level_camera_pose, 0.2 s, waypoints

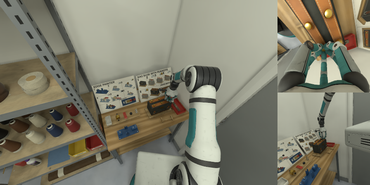R 275 785 618, 0 100 0, 86 0 50, 11, tips 0 -14 145, 12 -5 145, 9 9 145, -7 11 145, -13 -3 145. Base. Camera 953, 0 75 67, 100 0 0
R569696404500600500586500550011t500500500i500500500m500500500r500500500l500500500 B500500500

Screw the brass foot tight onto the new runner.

R569697404500600500598500522006t500501499i496503497m497499498r500496499l506497498
